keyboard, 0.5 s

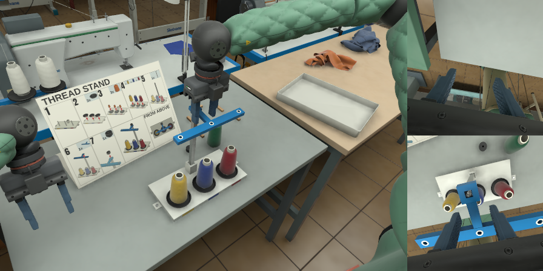R 37 462 598, 0 100 1, 79 -1 62, 48. L -291 563 337, 26 90 -35, 81 0 59, 63. Base. Camera 745, 5 67 74, 100 -8 0

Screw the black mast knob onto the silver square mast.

R> d1 r10 z2
